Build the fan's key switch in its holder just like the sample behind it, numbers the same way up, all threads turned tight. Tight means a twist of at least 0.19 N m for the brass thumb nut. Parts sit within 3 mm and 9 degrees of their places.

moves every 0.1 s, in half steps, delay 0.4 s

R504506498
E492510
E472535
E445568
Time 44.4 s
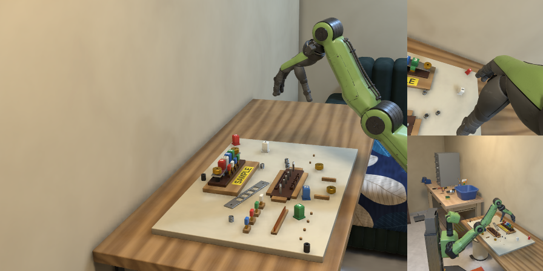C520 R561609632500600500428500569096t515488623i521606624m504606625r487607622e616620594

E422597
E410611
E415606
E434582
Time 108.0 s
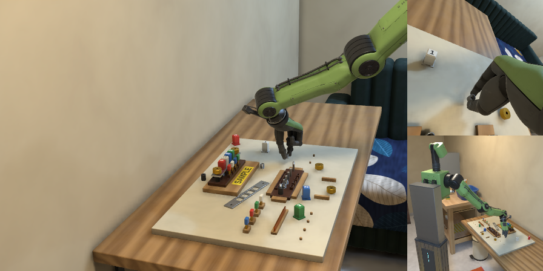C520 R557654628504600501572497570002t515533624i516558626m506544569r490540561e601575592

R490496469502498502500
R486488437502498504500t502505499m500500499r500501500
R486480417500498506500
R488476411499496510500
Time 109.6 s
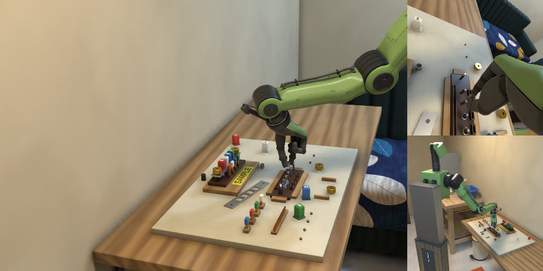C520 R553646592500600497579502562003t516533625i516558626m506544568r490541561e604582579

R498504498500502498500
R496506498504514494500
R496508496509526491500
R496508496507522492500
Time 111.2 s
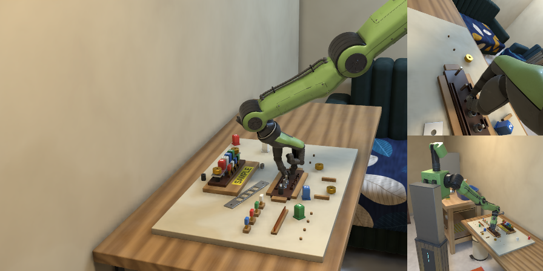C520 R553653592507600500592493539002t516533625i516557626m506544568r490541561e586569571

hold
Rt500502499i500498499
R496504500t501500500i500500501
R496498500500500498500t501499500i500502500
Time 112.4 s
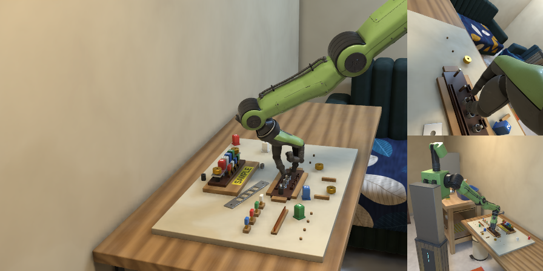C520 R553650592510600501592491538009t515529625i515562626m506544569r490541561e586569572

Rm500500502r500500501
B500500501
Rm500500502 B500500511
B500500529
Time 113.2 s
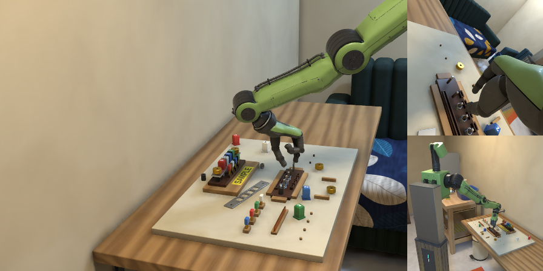C520 R553644591516599501592485537011t515529625i515565626m507544574r490540566e585567572

R499504504
hold
hold
hold
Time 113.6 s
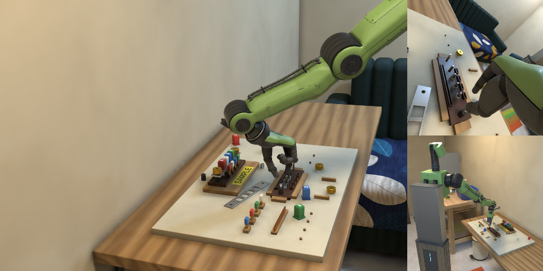C520 R544644572515599503586485549011t515529625i515565626m507544574r490540566e579567558

R494504499
hold
hold
R493508531494488501500t500499500
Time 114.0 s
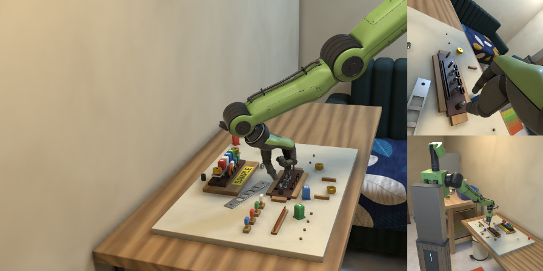C520 R544644571515599503585485551011t515529625i515565626m507544574r490540566e579568557

R487512565489474504500t500497500i500502500
R486514587486462505500
R485514591488454507500
R484512593490450508500
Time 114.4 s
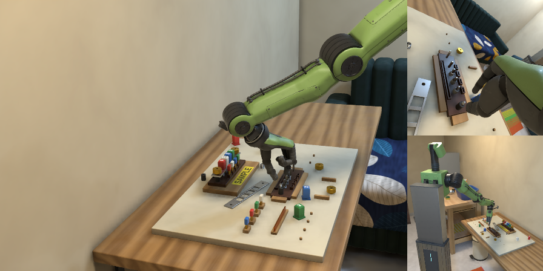C520 R544644571515599503585485550011t515529625i515565626m507544574r490540566e579567557

R485512589494446509500
R487512581496444507500
R489510575501446506500
R490508568503448507500
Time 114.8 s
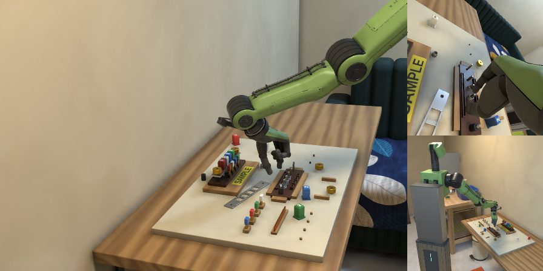C520 R541646587512599498570494571014t515526625i515567626m507544575r490540566e586573569

R492508560505448505500
R494508550505454503500
R495508540505460503500
R495506532506464501500
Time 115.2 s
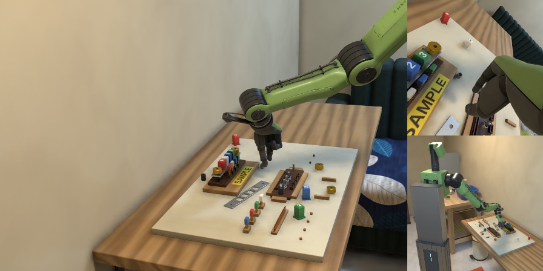C520 R539648605508600498536499593015t515526625i515567626m507544575r490540566e596577583

R496506528506468501500
R498506516504480501500
hold
hold
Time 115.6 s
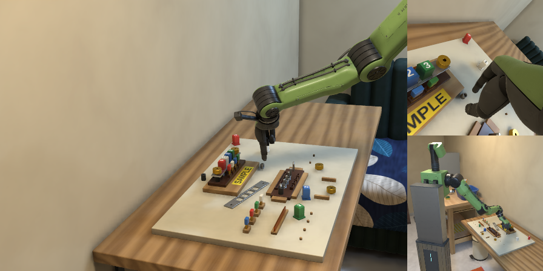C520 R538649617505600503502497600015t515526625i515567626m507544575r490540566e605578594

hold
hold
hold
R499506496
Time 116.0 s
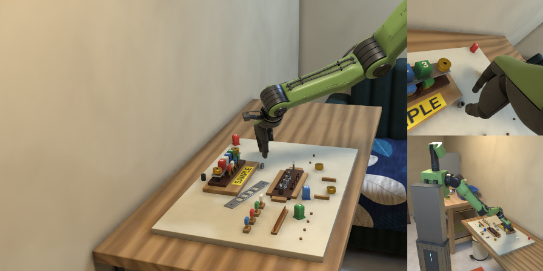C520 R538649622504600506486495599015t515526625i515567626m507544575r490540566e609577598

hold
hold
hold
R497532497495498503500
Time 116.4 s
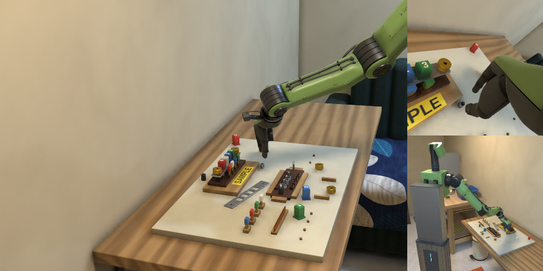C520 R538649621504600506487495599015t515526625i515567626m507544575r490540566e609577598

R496554499492498506500
R497554497492498506500
R495540497495498503500
R497524497
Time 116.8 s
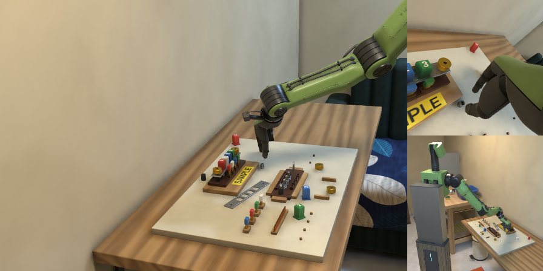C520 R538649621503600506486495599015t515526625i515567626m507544575r490540566e610577598

R497512497500500500500i500500499
Ri500500499
hold
hold
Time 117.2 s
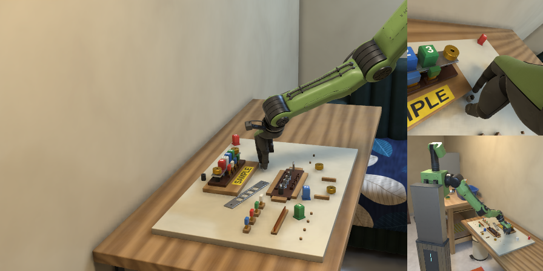C520 R537658621500600500485500599015t515526625i515567626m507544575r490540566e609579595

hold
R495506497
hold
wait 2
Rt500506500i500496500
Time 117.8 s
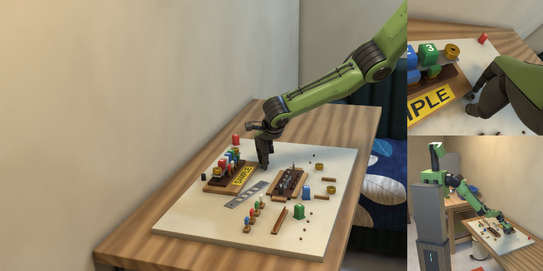C520 R538659621500600500485500599015t515526625i515568625m507544575r490540566e608579595

hold
Rt500506500i500496500
Rt500505500i501494500
Rt500505500
Rt500505500i501493500
Rt500505500i501493500
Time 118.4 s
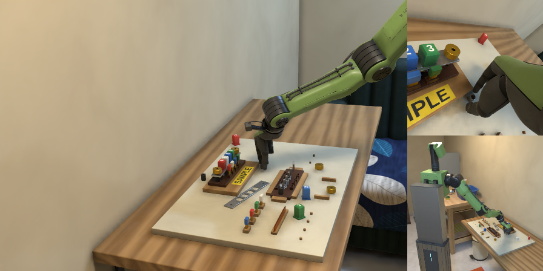C520 R537659621500600500485500599011t515530625i515567625m507544575r490540566e608579595

Rt500505500i501492500
Rt500502499i501495498
R495506497t500505498i501493497m500500498r500500498
Rm500500497r500500497
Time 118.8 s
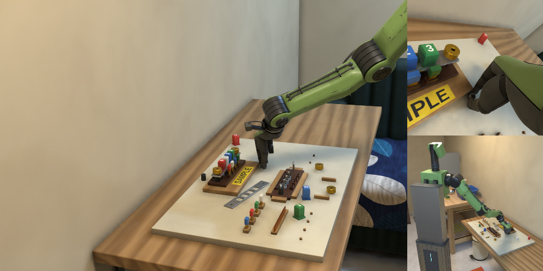C520 R537658621500600500485500599003t515536625i515564626m507544575r490540566e608579595

Rt501506498i501496499
R495500497502502500500m500500497r500500497
R495490497502508499500
R495476497505508497500m500500497r500501498
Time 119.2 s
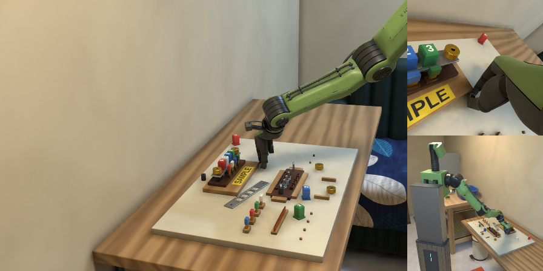C520 R537658621500600500485500599001t515536625i516560626m507544574r490540566e608579595

R497464497508502494500
R499468498506498493500
R499486498503498497500
hold
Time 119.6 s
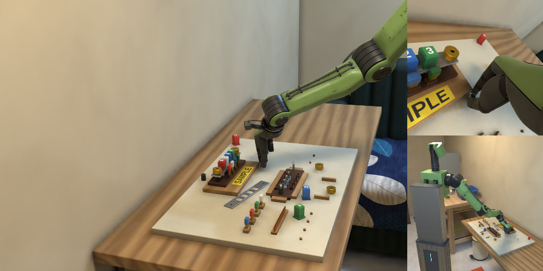C520 R537657621501600501488499599001t515537624i516561626m507544570r490540562e608579595

R497506497
hold
B500500495
B500500481
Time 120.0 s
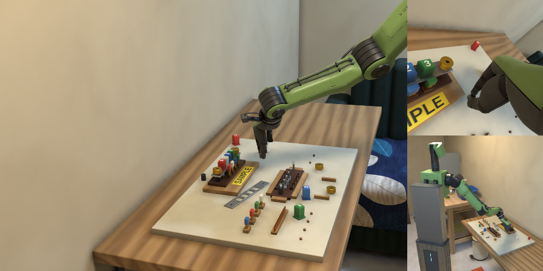C520 R537650621504600505488496599001t515537624i516561626m507544569r490541561e608578597

B500500462
R500506502 B500500448
R500506502500500500500 B500500444
B500500450
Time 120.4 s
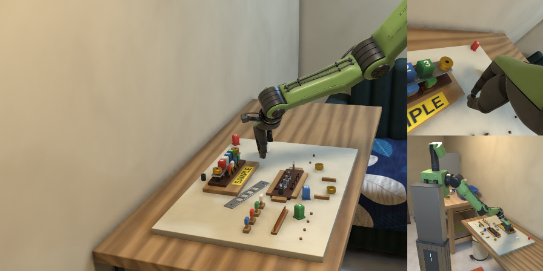C520 R537650621504600505488496599001t515537624i516561626m507544569r490541561e608578597

B500500464
B500500483
R494504494t502505499
hold
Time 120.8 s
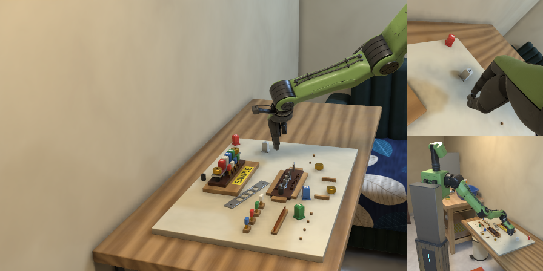C520 R552650640505600504502496600001t515537624i516561626m507544569r490541561e619577606

hold
hold
hold
R492502482498516500500
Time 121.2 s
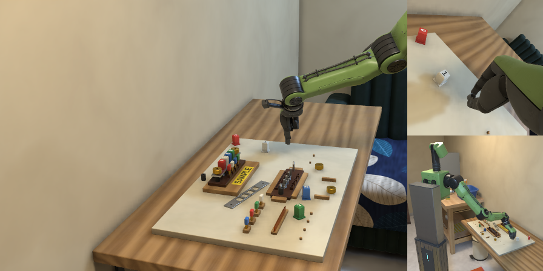C520 R560650648505600504509496600001t515537624i516561626m507544569r490541561e625578610

R489500464494532498500
R485498448494542496500
R486496438492548494500
R486492424492554492500
